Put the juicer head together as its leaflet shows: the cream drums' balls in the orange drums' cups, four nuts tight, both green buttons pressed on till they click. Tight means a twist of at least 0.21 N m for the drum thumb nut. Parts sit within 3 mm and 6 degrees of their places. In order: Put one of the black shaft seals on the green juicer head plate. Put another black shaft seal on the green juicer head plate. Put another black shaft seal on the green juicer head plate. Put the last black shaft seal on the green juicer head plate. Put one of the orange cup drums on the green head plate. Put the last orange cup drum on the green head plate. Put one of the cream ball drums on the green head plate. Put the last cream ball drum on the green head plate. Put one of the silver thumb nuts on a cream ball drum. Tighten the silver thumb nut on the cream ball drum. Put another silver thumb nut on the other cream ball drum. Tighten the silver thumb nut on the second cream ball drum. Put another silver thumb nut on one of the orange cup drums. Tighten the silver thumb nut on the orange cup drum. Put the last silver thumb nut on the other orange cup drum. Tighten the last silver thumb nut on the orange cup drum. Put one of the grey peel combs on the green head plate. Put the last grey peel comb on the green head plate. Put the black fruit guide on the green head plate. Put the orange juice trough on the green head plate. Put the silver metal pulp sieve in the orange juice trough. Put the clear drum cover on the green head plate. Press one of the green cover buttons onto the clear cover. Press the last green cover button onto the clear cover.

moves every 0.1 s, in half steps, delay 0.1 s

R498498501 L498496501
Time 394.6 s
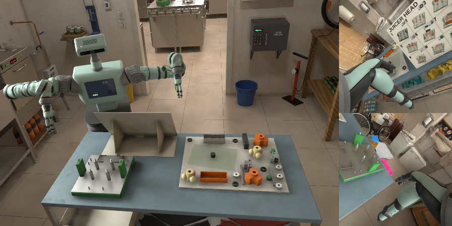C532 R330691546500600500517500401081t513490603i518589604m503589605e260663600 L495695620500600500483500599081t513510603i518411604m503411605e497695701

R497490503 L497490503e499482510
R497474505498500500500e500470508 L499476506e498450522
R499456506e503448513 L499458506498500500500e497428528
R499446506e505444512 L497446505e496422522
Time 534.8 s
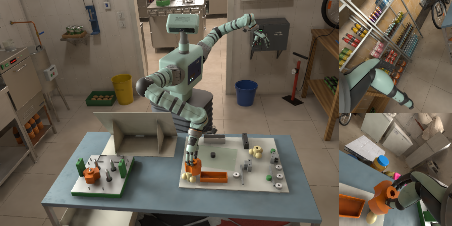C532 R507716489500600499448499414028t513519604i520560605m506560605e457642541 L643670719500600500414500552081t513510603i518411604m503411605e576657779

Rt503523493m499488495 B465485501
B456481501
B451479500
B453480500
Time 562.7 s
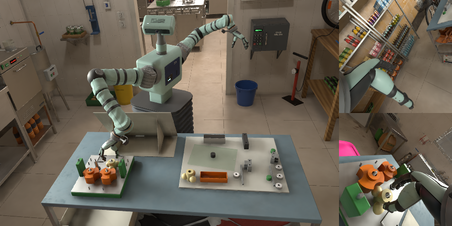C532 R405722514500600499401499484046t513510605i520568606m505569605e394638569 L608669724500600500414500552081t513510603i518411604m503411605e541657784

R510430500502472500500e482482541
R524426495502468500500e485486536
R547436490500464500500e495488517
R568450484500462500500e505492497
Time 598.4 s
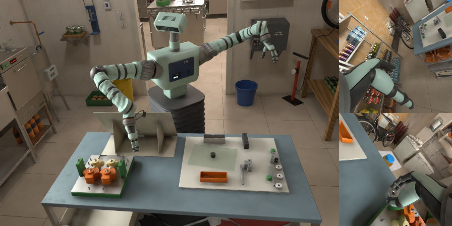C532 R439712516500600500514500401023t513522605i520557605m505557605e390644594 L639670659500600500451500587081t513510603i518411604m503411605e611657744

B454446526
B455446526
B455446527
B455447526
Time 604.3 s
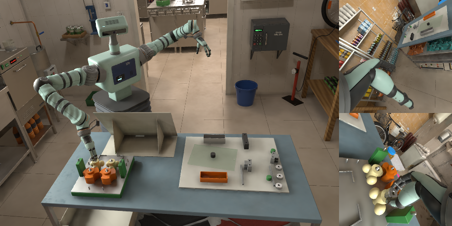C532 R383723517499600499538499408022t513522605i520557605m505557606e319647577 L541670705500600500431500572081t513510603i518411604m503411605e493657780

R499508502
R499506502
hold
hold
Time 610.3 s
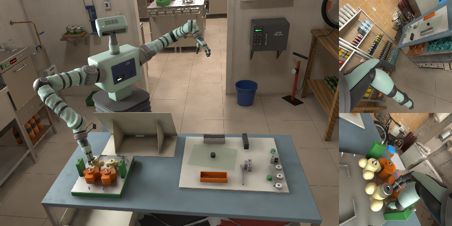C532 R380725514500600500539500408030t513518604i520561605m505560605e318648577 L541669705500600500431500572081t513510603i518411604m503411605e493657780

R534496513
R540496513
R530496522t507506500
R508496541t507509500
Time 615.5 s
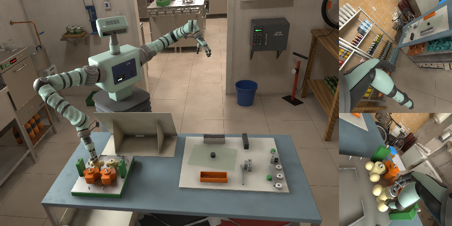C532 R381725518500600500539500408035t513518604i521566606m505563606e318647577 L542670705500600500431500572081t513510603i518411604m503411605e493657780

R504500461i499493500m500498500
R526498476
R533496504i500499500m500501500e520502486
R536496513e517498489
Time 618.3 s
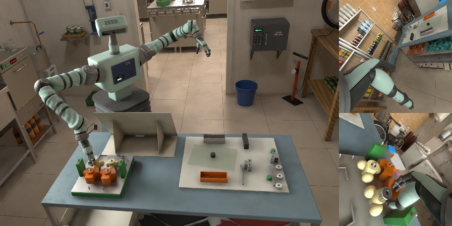C532 R382726513500600500538500408031t510517604i520560605m505560605e320649576 L541670705500600500431500572081t513510603i518411604m503411605e493656780

R540496513t505502500
R524496528t508507500
R500496545t507509500
R479498528t502504500
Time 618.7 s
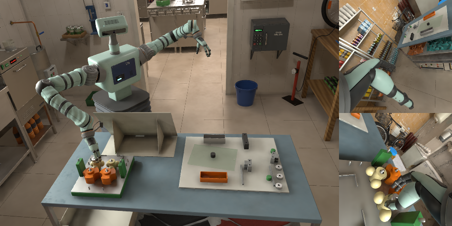C532 R388725518500600500539500408032t513516605i520561605m505561605e322649574 L541670705500600500431500572081t513510603i518411604m503411605e493656780

R465498497t499501500
R452498486t498499500
R449498489m499494499
R471498476m499493499
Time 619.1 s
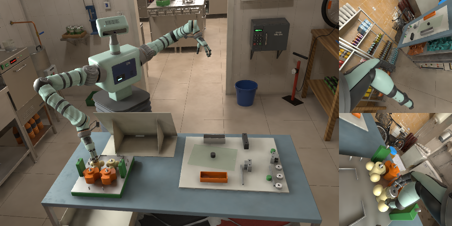C532 R383725519500600500539500408033t513519605i521564606m506566606e318647577 L542670705500600500431500572081t513510603i518411604m503411605e492657780

R502498460i498492499m500497499
R524498475m501500500e529506479
R533498504i500499500m500501500
R537496514i500501500
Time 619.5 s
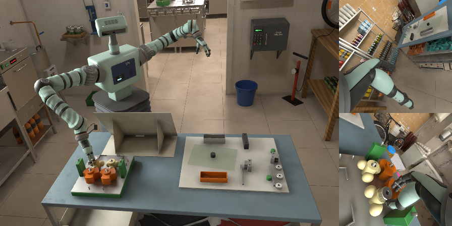C532 R382726513500600500538500408031t510516605i520560605m506560605e320648576 L541669705500600500431500572081t513510603i518411604m503411605e493657780

R540494513t505502500m500501500
R526494529t510505500
R503496548t511510500
R480498531t504505500
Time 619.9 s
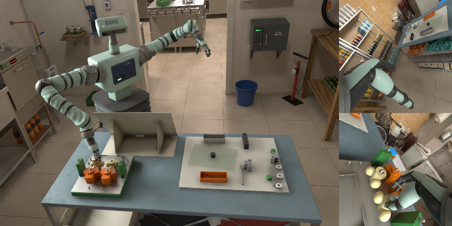C532 R388725518500600500539500408032t512516605i520561605m506561605e322648574 L541670705500600500431500572081t513510603i518411604m503411605e493657780

R465496497t500501500
R452498484t498499500
R447498487m498494499
R469498475m499493499
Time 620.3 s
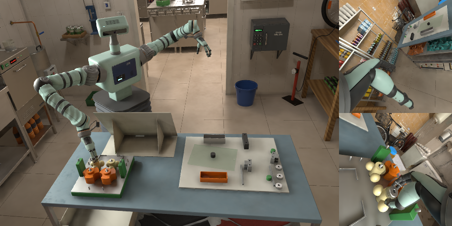C532 R383725519500600500539500408034t514518604i521564605m506566606e318647577 L542670705500600500431500572081t513510603i518411604m503411605e493657780

R504498461i499493500m499497500
R526498476m500501500
R533498504i500499500m500501500
R537496516
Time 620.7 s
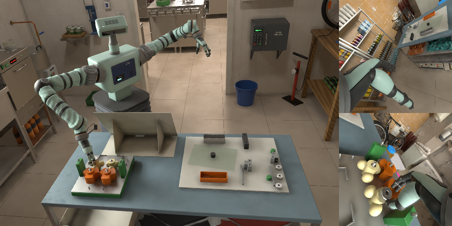C532 R382726513500600500538500408031t510516604i520560606m505560605e320648575 L541669705500600500431500572081t513510603i518411604m503411605e493657780

R540496513
R515496512t508506500
R480498514t508510500
R472498511t505508499
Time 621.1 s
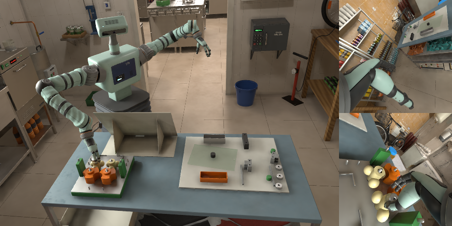C532 R386726516500600500539500408033t513515605i520560605m505561605e322649574 L541670705500600500431500572081t513510603i518411604m503411605e493657780

R483498506t502506499
Rt498500500
Rt497499500i500498500m500499500
Rt497503501i500495500m500495500
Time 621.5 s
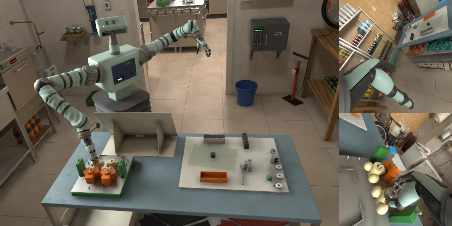C532 R383726517500600500539500408028t515520604i520560605m505561605e320648576 L541669705500600500431500572081t513510603i518411604m503411605e493657780

Ri500495500
Ri500499500m500495500
R499496502t500504499i500497499m500499499
Rt501517495i499491498m500493497
Rt502524491i498487496m500490495
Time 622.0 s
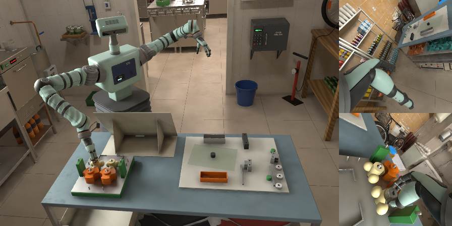C532 R383726517500600500538500408025t513521605i520558606m505557606e320648576 L541670705500600500431500572081t513510603i518411604m503411605e493657780

Rt502523492
R499496502500502500500t502523492i498487496m500489496
R499496502500518500500
R499496502500540500500
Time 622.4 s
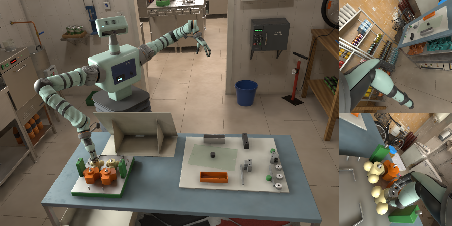C532 R383726517500600500536500407022t513522604i520557605m505557605e320648576 L541670705500600500431500572081t513510603i518411604m503411605e493657780

R497496501500552500500
R497496501498556499500t505524491
R497496501498556499500t507527490i498486496m499486495e532500482
R497496501500556500500t508530487i498485495m498485494
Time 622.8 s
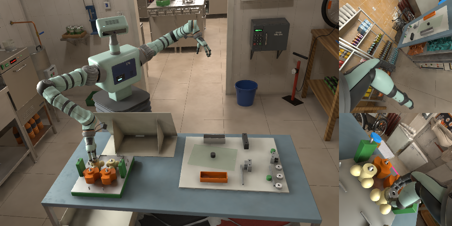C532 R384726517501600500498500400021t509523604i520556605m506557605e323649574 L541670705500600500431500572081t513510603i518411604m503411605e493657780

R497496501501556503500t509531486i497484495m498484493
R496496500499552502500t510531486i497485495
R496496500500536500500t511531486
Rt512531486
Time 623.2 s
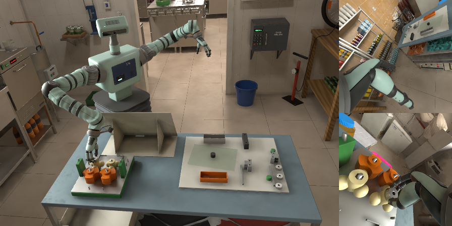C532 R384726517500600499460500408019t507524604i522555605m504556605e331650570 L542670705500600500431500572081t513510603i518411604m503411605e493657780

R496496500500504500500
Rt514530486i496485494
R497498501500500500500
hold
Rt515531486
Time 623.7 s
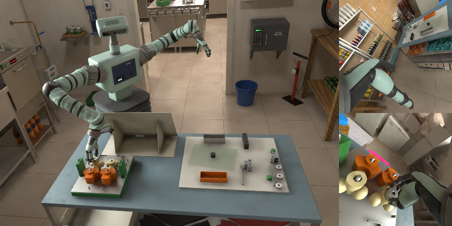C532 R384726517500600499457500410019t507524604i522554605m504556605e332650569 L541670705500600500431500572081t513510603i518411604m503411605e493657780

hold
Rt515530487i495484494m500485494
Rt508515496i497493498m500493498
Rt499500500i501500500m500500501
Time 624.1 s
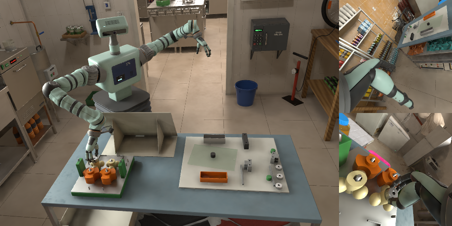C532 R384726517500600499458499409019t508524604i522555605m504556605e332650569 L541670705500600500431500572081t513510603i518411604m503411605e493657780

Rt499499500i501501500m500501500
Rt500499500i500501500m500502500
Rt501499500i500502500
Rt501497500i500503500m500503500
Rt504492500i500508500m500507500
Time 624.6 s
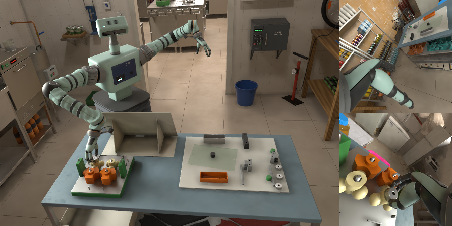C532 R384726517500600500457500410024t506521604i523557605m504559605e332650569 L541670705500600500431500572081t513510603i518411604m503411605e493657780

Rt505493500i498506500m501505500
Rt504496500m501502500
Ri498501500
R497496501500480500500t501501500i499500500
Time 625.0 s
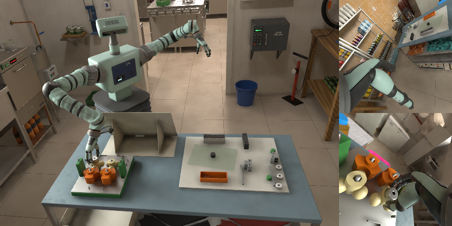C532 R384726517500600500457500410037t511514604i521564605m505564605e333650569 L541670705500600500431500572081t513510603i518411604m503411605e493657780

R497496501500450500500t501501500
R497496501500432500500
R497496503500428500500
R497496501501446498500
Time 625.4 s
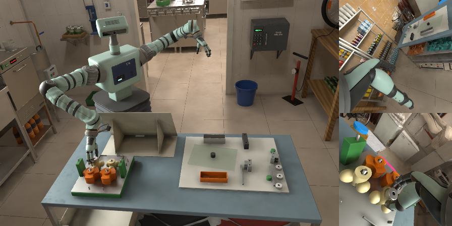C532 R384726517500600500481500402036t512515604i520564605m505563605e327649572 L541670705500600500431500572081t513510603i518411604m503411605e493657780

R497496501501476498500
hold
R500498500m500499500
Rt501505500i500495500m500495500
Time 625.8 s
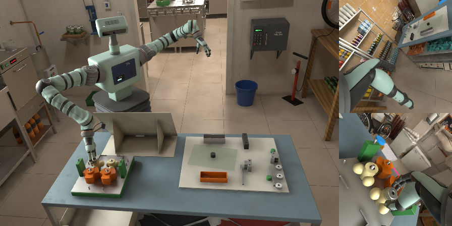C532 R383726517500600500512500401036t512515604i520564605m505563605e323648574 L541670705500600500431500572081t513510603i518411604m503411605e493657780

Rm500495500
Ri500495500m500495500
Rt500503500i500495500m500495500
Rt500503500i500495500m500495500
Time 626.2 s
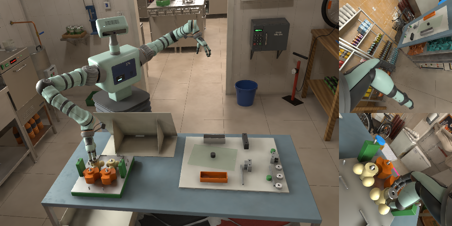C532 R383726517500600500511500401028t513519604i520560605m505559605e323648574 L541670705500600500431500572081t513510603i518411604m503411605e493657780

Rt500503500i499500500m500499500
R499498502500512500500t500507499i499497499m500496498
R499498504500532500500t502519495i498491497m500491496
R499498502500546500500t503529489i498485495m499485493
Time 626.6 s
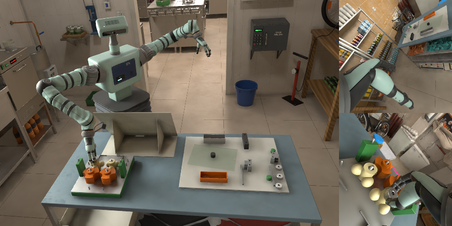C532 R383726517500600500504500400024t512521604i520557605m505557606e323649574 L541670705500600500431500572081t513510603i518411604m503411605e493657780

R499498502500550500500t504529488i498484495m499484493
R499496502500550500500t506530488i498483495m499483493
R497496501499548502500t509529488
R497496503499536502500t512529488
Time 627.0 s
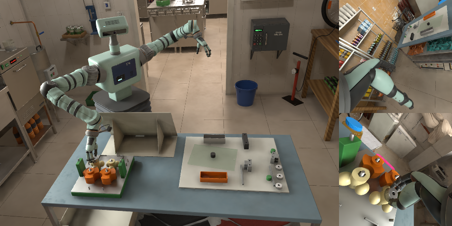C532 R384726517500600500468500405019t506523604i521555605m505556605e329650571 L541670705500600500431500572081t513510603i518411604m503411605e493657780

R497496503i496486495
R497496503500504500500t514529488
hold
R497496501500500500500t515530487i496485494
hold
